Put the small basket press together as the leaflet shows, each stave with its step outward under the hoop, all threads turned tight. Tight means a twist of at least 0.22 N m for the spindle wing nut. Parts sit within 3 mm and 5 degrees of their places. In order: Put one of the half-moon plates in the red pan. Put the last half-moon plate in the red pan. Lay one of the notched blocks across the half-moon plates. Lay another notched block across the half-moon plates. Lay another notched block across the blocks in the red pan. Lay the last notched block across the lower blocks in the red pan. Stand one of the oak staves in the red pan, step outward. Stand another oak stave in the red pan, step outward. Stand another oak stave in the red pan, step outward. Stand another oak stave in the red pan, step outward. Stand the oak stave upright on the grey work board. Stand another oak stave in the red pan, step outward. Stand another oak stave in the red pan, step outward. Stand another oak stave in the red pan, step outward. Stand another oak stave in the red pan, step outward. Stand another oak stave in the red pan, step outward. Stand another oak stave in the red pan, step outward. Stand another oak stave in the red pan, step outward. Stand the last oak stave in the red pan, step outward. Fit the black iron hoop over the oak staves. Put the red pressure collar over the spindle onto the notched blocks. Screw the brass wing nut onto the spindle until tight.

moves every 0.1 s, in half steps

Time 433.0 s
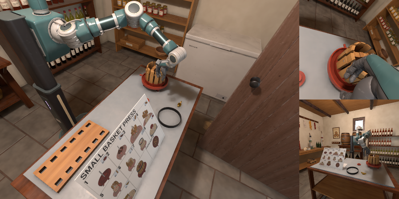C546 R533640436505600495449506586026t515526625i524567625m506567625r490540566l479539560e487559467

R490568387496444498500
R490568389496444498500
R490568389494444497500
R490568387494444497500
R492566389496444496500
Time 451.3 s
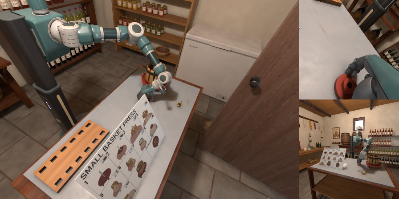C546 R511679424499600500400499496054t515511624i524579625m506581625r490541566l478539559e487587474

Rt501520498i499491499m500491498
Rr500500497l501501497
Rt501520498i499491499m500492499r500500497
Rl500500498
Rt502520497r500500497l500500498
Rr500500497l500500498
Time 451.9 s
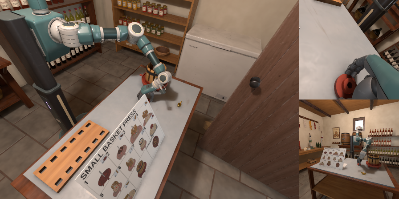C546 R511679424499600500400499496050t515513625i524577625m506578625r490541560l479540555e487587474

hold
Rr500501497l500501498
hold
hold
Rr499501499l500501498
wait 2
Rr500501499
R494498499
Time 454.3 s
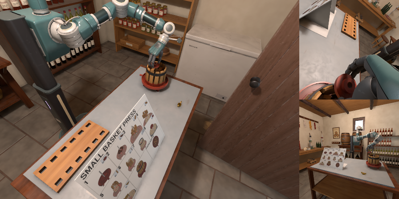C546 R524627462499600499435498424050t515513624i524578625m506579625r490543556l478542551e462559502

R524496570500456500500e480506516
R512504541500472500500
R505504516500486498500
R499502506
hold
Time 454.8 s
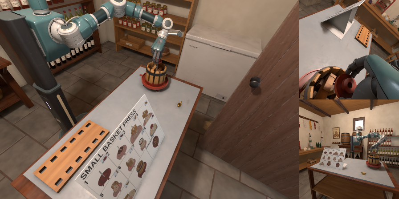C546 R528628473499600498455498411050t514513625i524577625m506579625r490543556l478542551e458560505

hold
hold
R496498498502502502500
R496500498504502502500t502519497
R498502498504500502500
R498504498504500502500
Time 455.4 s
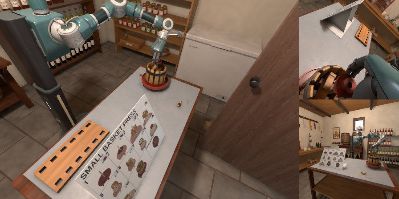C546 R528628473498600500454499411050t515513625i524578625m506579625r490543556l478542551e459560504

R496506498
R496506498
R496506500
R496506500
R496508500
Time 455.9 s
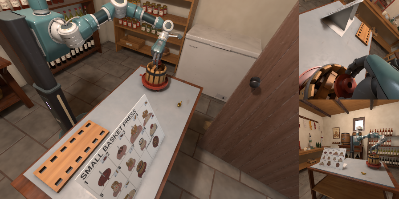C546 R528631473497600501454499411050t515513625i524578625m506579625r490543556l478542551e460561504

R498510498
hold
R496500500
hold
R496496500
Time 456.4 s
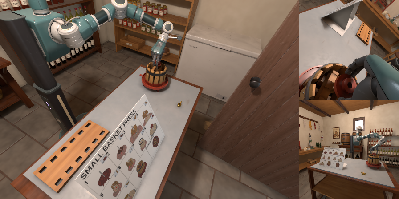C546 R528633473497600501454500411050t515513625i524578625m506579625r490543556l478542551e460562504

R498498498
R498506498
R496518500
R496528500
R496532500
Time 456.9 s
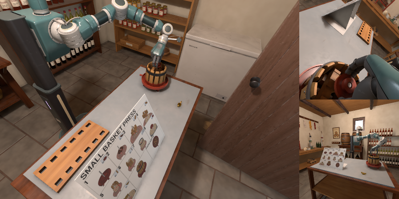C546 R528637473497600501454500411050t515513625i524578625m506579625r490543556l478542551e461564504

R496530498
R496526498
R496516500
R498508500
hold
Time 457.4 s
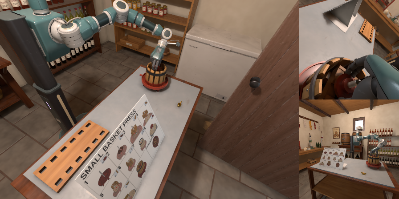C546 R529643473497600501454500411050t515513625i524578625m506579625r490543556l478542551e462568504

hold
hold
Rt500509499i500495500m500495499
R496498500t501500500i500499500m500499500
Rt500499500i500501500m500501500
Rt500499500i500502500m500502500
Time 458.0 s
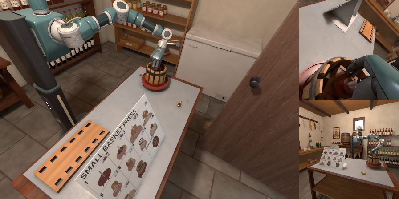C546 R529643473497600501454500411052t515512625i524578626m506579626r490543556l478542551e462568504

Rt500499500i500503500m500503500
Rt500498500i500503500m500503500
Rt500494500i500507500m500506500r500500503l500499503
Rt500496500m500504500r500499504
Rt500498500i500504500r500498507l501498506
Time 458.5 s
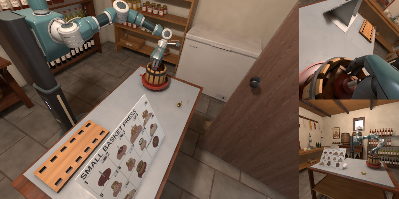C546 R529643473497600501454500411064t515506625i524586626m506586626r490542559l478541553e462568504

Rl500499503
R496498498r500501503l500500503
R496496498r500500502l500500502
R496492500r500500502
R496486500r500499503
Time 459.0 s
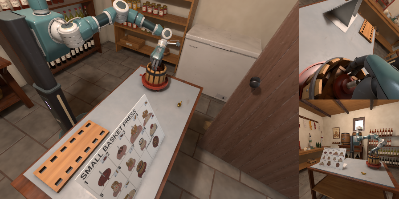C546 R528642473497600501454500411064t515507625i524586626m506586626r490541565l478540558e462567504

R496478500r500499501l501500501
R498468500r500499501
R498466500
R496474498l500499501
R496484498
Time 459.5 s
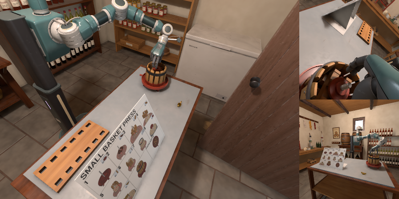C546 R528636473497600501454500411064t515507625i524586626m506586626r490540566l479539559e461564504

hold
hold
hold
R501492494t500505500i500496500m500495500
R507484485500498500500t500510500i500491500
R526486462500492500500t500504500i500496500m500495500
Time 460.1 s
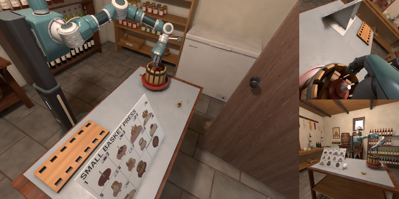C546 R530634472497600501454499411056t515511625i524583626m506582626r490540566l478539559e462563503

R544492438500488500500t500504500i500495500m500495500
R558502415500482498500t500499500i500499500m500499500
R567508404500476498500t500505499i499496499m500498499r500500499l500500499
R569522402500470498500t500501500i500498500m500499500r500501500l501500500
R567536406500466498500t500503500i500497500m500497500e554526441
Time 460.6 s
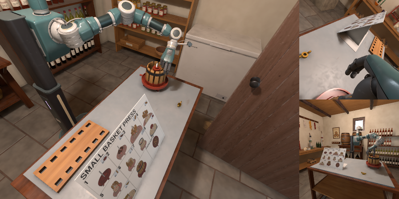C546 R546635451497600501471500404047t515516624i524577625m506578625r490540566l478539559e474566492

R565550410498458498500t500507499i500496499m500495499r500501498l500501499e547532444
R562556411500452496500t500501500i500501500m500499500r500499500l500500501
R558562417500444496500i500502500m500501500r500499501l500500501
R553562425500436496500
R544562440500432496500t500498500
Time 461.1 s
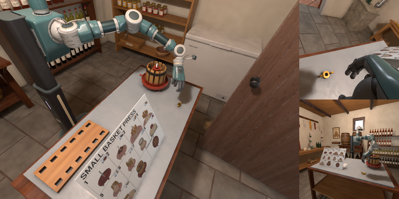C546 R563651428497600500518500402044t515517624i524577625m506577625r490540566l479539560e484572478

R532560453500432496500
R523556466500432496500
R516552475500432496500
R509548485502436496500
R503544490502444498500
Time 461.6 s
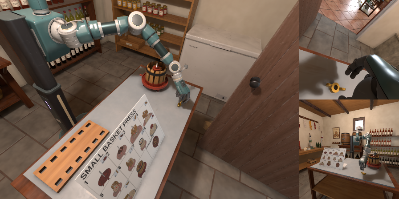C546 R570666419499600500571500429046t515516624i524577625m506577625r490540566l479539560e490569463

R500534496500462498500
R498522502500480498500
R498508504502492498500
hold
R496498500
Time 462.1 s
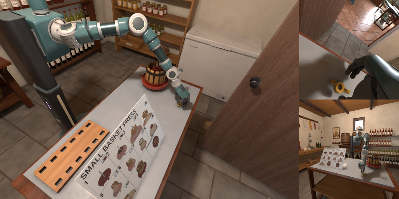C546 R571671419500600500583500444046t515516624i524577625m506577625r490540566l479539560e492567454

hold
R496500500t500503500i500497500m500497500
R498510502t500509500i500492500m500492500
R498520504t500512500i500488500m500488500
R498526504t500511500i500488500m500488500
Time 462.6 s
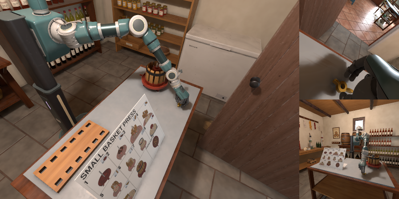C546 R571673419500600500583500444031t515524624i524570625m506570625r490540566l479539560e492569455

R496526504t500510500i500489500m500489500
R496520500t500503500i500495500m500495500
R496512500m500499500
Rt501507498i499497499m500497499r500501499l500500499
Rr500501498l500500498
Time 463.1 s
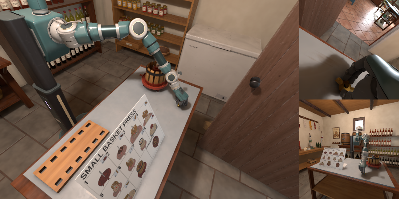C546 R571677420500600500583500444018t515529625i524562626m506562625r490540566l479539560e493573455

R496508500t501508498r500500497l500500497
R494506499t501509498i499496499m500496499r500500497
R494498501500498500500t501510497i499495498m500495498r500500497l501501498
R491486505t501511497l501501498
R480460520500494500500
R466432537500488500500t500505499m500496499r500501498l500500499
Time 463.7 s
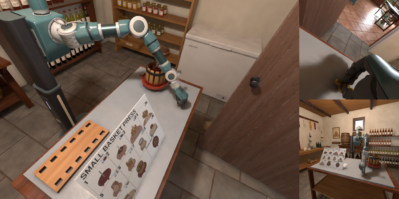C546 R571676420500600500583500445010t516535623i523559624m506560624r490540562l479540556e492568456

R453416554500482500500i500499500r500501499
R446414563500478500500t499500500i500499500m500499500
R443414569500476500500t499497502i501502501m500501501r500499505l500499504
R443416569500476502500t500503499i500501500m500498499r500499504l500499503
R443416571500476502500t500496502i501502502m500501502r500499504l500499504
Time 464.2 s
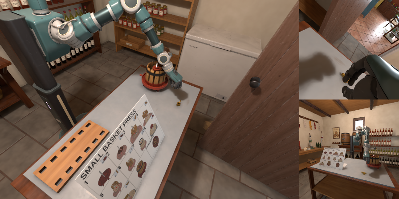C546 R556652438500600500593500463006t515537623i523558624m506558624r490540564l479539558e481541461

R448422563500478500500t500502500i500500501m500499500l500500501
R468454537t500497502i500501501m500502501l500500501
R489486511500496502500
hold
hold
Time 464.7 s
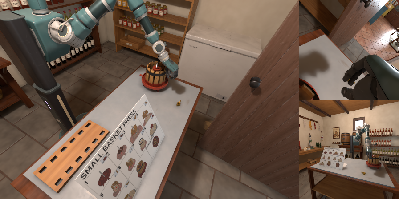C546 R550642447500600500596500473009t515535625i523559626m506559625r490540566l478539559e473530462

hold
hold
R505508488500508500500t500496500i500504500m500505500
R516524475500516500500t500490500i500510500m500510500
R530546455500530500500t500485500i500515500m500515500
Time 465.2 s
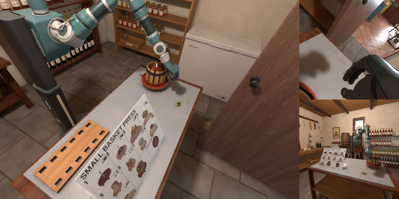C546 R552644444500600500594500467017t515531625i523563626m506563625r490540566l478539560e475533464

R544562440500542498500t500485500i500514500m500514501
R551572428500550498500
R553572427500552500500m500504500
R549570430500548500500
R540564437498542498500
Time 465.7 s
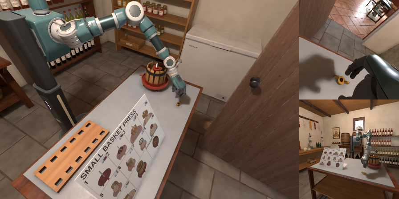C546 R566663427499600500572501431046t515516625i523577626m506577625r490540566l478539560e487562469

R526548458498528498500
R512528479500514498500
R501510492500506498500
hold
hold
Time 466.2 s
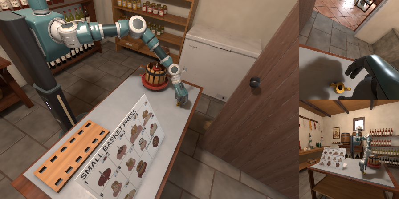C546 R570670421500600500562500421046t515516625i523577626m506577625r490540566l478539560e489575467

R498498500
R498500500500494500500
R498502502500468500500
R496506502500446500500
R494512501500458500500
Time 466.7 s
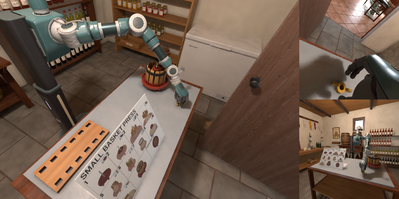C546 R570671421500600500577500436046t515516625i523577626m506577625r490540566l478539560e491570461

R496514502
R498510502
hold
hold
hold
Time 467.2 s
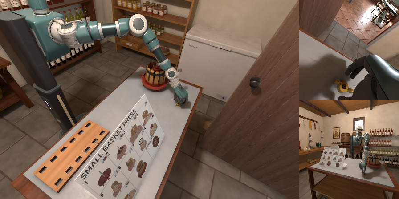C546 R570674422500600499581500441046t515516625i523577626m506577625r490540566l478539560e491570458

hold
hold
R498512502t500508500i500494500m500494500
R498524502t500513500i500489500m500489500
R496524500t500514500i500488500m500488500
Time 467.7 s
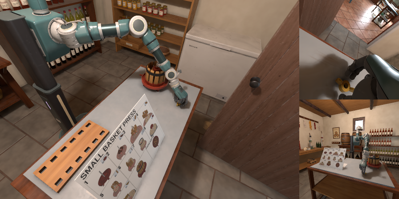C546 R570676422500600500581500441039t515520625i523574626m506574625r490540566l478539560e492572458

R496514498t500512500i500487500m500488500
Rt500504498i500497499m500498499
Rt501512496i499495498m500495498r500501498l501501498
R496500500t502523491i499492496m499491495r500500497
Rt503527490i498488496m499487495l501501497
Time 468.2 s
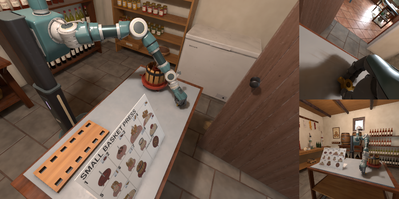C546 R570679421500600500581500441017t515532624i523563625m506565625r490540564l479540558e492574458

R498498500t503526490i498487496m499486494r500500497
Rr500500497l500500498
Rm500486494l500500498
Rt503526489r499500497l500500498
hold
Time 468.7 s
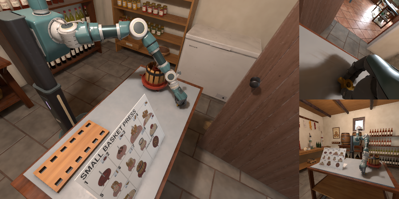C546 R570679421500600499581500441016t515532624i523562625m507565625r490540560l479540555e492574458

Rr500501497l500501498
hold
hold
R496492500t502526489r499501499l500501498
R496486500
R494478503502498500500
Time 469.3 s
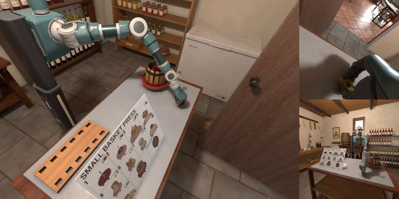C546 R570677421500600500581500441016t515533624i523562625m507565625r490541557l478542551e492573458

R489470509502496500500r500501499
R475448528500490500500
R461424549498482500500
R448408567500476498500
R439404573500474500500
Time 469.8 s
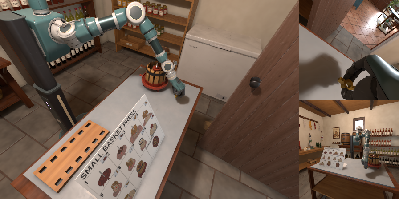C546 R563662431501600500588499452016t515533624i523562625m507565625r490542556l478542551e486553462

R437404576500472500500
R437406576500472502500
R436408578500472502500
R436410580500470502500
R434416586500468500500
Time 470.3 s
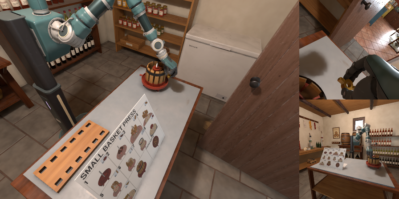C546 R546638452501600500597499476016t515533624i523562625m507565625r490542556l478542551e468526465

R429430590502468500500
R430452588502468502500
R436472580500470502500
R454492558500478502500
R475504534500488500500
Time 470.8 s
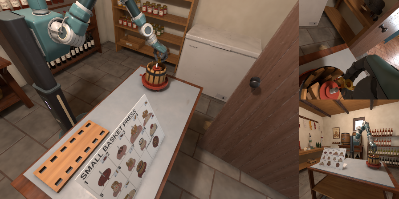C546 R530626473500600500600500502016t515533624i523562625m507565625r490542556l478542551e453514468

R489506511
hold
R496498500502500502500
hold
hold
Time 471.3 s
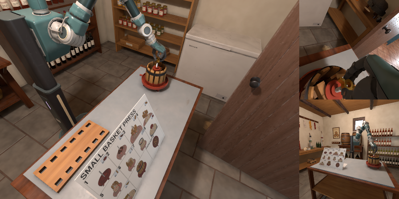C546 R528627474500600500600500504016t515533624i523562625m507565625r490542556l478542551e453514467

R496504500498508498500
R492510499498514498500
R492512499498512498500
R496510498t503525490m499485494r500501499
R498508498
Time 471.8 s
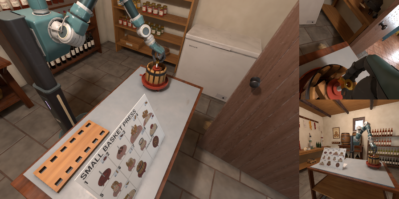C546 R528630474501600499600499497016t515533624i523562625m507565625r490542556l478542551e452517474

R498508498
R496510500
R496512500
R498510500
hold
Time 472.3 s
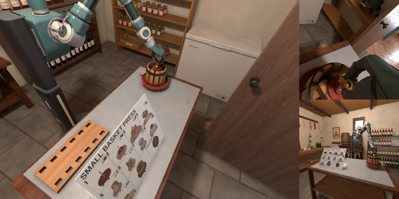C546 R528633474501600499600499497016t515532624i523562625m507565625r490543556l478542551e453519475

hold
R498506498
R498514498t503524491i499489496
R498516500
R498514500500502500500
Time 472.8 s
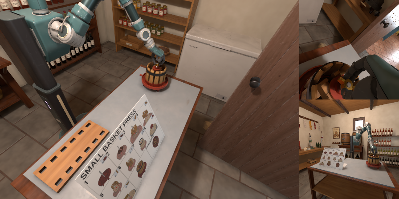C546 R528635474501600499600499497016t515532624i524562625m507564625r490543556l478542551e455520476

R496508500500516500500
R498502498500532500500
R498502498500550500500
R498502498500562500500
R498502498500568500500
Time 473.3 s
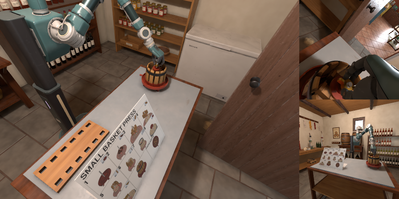C546 R528636474501600499593499464016t515532624i524561624m507564625r490543556l478542551e448528492

R496502498500570500500e473568576
R496502498500572500500e487560553
R496502498500570502500e503548530
R496502498500558502500e515534513
R494502495498544500500
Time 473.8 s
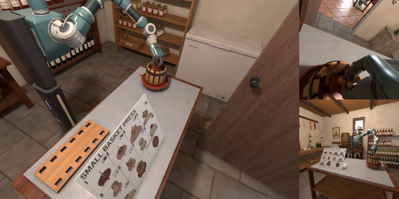C546 R528636474500600500560500420016t515532624i524561624m507564625r490543556l478542551e445541504

R494502497498524500500
R494502497
hold
hold
R494502497502502500500t501513496i499495499m499493497
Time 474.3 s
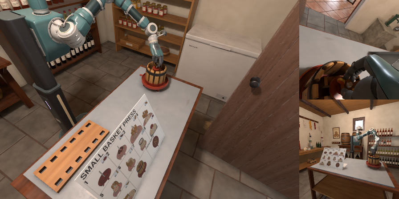C546 R528636474500600499548499412016t515532624i524561624m507564625r490543556l478542551e446543505

Rt500499500i500499500m500499500
Ri500501500m500501500
R498502500t500499500i500501500m500501500
R508502503500498500500t500499500i500502500m500502500
R522500502t500498500i500503500m500503500
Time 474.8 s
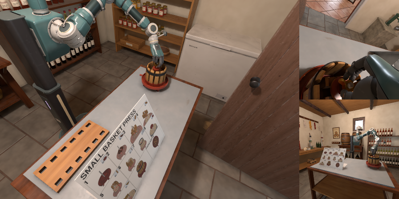C546 R530637475500600500548500412021t515529624i524563625m507567625r490543556l478542551e446543505

R537498487t500490500i500509500m500509500r500499504l500499503
R543498470t500486500i500515500m500514500r500499503
R529498452t500485500i500516500m500514500r500498507l501498506
R506496440t501490499m500508500r500499504l500499503
R475496445500498500500t501495499r500500504l500500503
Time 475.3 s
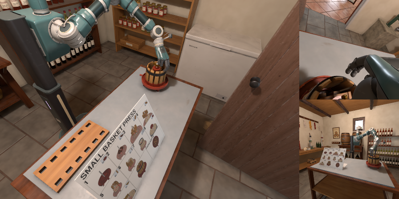C546 R537637466500600500548500412057t516510624i524581625m507582625r490541562l478540556e454543500

R454498460t499498500r500500502l500500502
R441498487t492500500r500500502
R438500514t491496500r500500502
R458500542500496500500t489491500r500500502l501500501
R489500557t492492500
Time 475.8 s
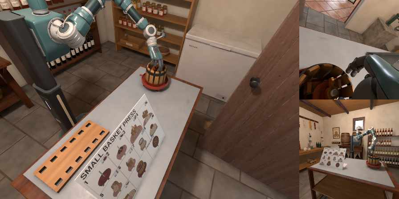C546 R526636466500600500549500413056t514511624i524582625m507582625r490541565l479540559e447539502

R523502550t494494500r500499501
R545500534l500499501
R554500503t501498500
R550498479t504500501
R530498457500498498500t505502501
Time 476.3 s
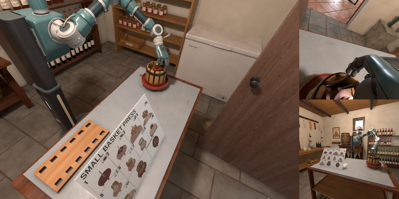C546 R538637469500600500549500413063t510504624i524582625m507582625r490540566l479539560e453544501

R505496444t506505501
R475496447t505507501
R453498462t503509500
R441498488t498507500
R440498517t496505499
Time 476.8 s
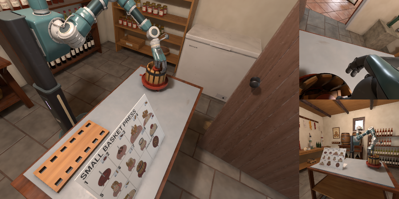C546 R531636461501600500550500413052t519515625i524582625m507582625r490540566l479539560e452539499

R458500542500498500500t495501500
R483500555t495497500
R515500552t497495500
R540500540500498500500t499494500
R553500511
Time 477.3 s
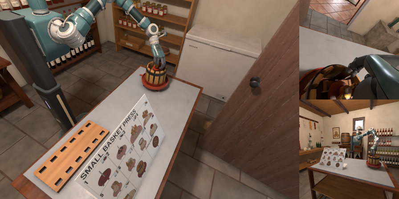C546 R531636472500600500551500414054t511514624i524582625m507582625r490540566l479539560e448542503

R552498483t503496500
R534496457500500500500t504498500
R511496445t505501500
R481498446
R458498458500498500500t502505500
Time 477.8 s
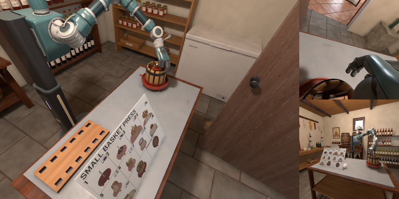C546 R538636463500600500551500414060t518507624i524582625m507582625r490540566l479539560e455541498

R443498485t499506500
R441498511t496504500
R454500538t495501500
R477500554t494498500
R509500555500498500500t496496500
